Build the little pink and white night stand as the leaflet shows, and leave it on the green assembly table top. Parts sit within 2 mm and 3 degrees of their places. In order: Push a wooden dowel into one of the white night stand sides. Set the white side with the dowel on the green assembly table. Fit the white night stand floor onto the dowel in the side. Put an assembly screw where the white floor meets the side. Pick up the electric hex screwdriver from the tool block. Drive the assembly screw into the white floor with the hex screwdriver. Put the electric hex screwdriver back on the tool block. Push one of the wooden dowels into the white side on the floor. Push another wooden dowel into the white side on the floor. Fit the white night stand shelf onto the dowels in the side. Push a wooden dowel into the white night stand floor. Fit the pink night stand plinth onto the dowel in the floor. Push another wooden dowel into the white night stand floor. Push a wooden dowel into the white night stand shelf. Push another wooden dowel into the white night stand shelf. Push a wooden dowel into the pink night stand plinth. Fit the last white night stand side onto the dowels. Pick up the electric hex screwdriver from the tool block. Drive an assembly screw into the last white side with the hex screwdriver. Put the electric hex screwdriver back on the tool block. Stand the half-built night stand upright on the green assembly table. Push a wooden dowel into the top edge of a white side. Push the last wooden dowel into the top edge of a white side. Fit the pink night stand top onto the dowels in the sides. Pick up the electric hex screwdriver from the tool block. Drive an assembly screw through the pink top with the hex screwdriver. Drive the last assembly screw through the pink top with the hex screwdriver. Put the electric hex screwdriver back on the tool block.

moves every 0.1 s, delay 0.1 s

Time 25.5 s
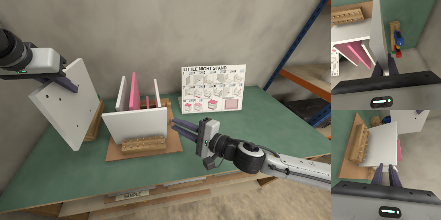C544 R505595336434532568503411545022e617561263 L416556341489583555401498484015e365517259 E506543

R491511499484509502500
R491510499484509503500
R490510499483509503500
R490510500483509502500
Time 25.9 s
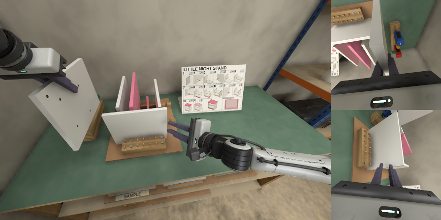C544 R500600335443547567515425565022e610561271 L416556341489583555401498484015e365517259 E506543

R491511499484510502500
R491510499484510502500
R490510498483509503500
R490510498484509503500
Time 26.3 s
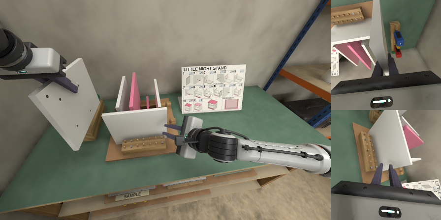C544 R496605335451563560529447580022e602561278 L416556341489583555401498484015e365517259 E506543

R491510498484510502500
R491510498484510502500e481497514
R490510498484509502500
R490510498483509502500
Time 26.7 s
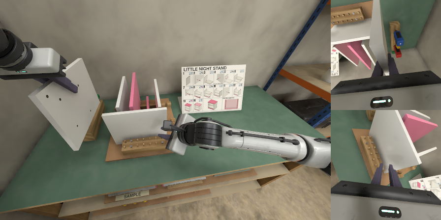C544 R492609334456574551541466584022e594561284 L416556341489583555401498484015e365517259 E506543

R490509498483509503500
R490509497484509503500
R490510497485509502500
R492514497487508502500
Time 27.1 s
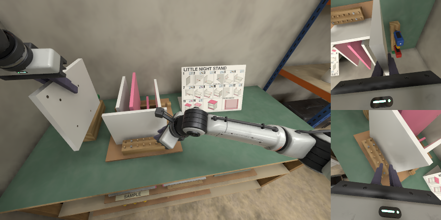C544 R487614333459584535555492583022e586562288 L416556341489583555401498484015e365517259 E506543

R495517498491505502500
R497513499495503501500
R499505500
hold
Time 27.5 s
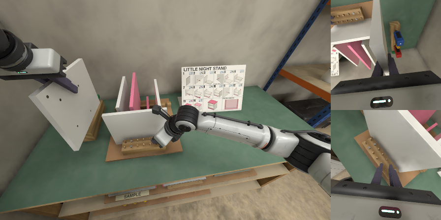C544 R485620333460587530560500580022e583565288 L416556341489583555401498484015e365517259 E506543

hold
hold
hold
R500508500 L510480504503497495500
R500516500 L519461508506494490500
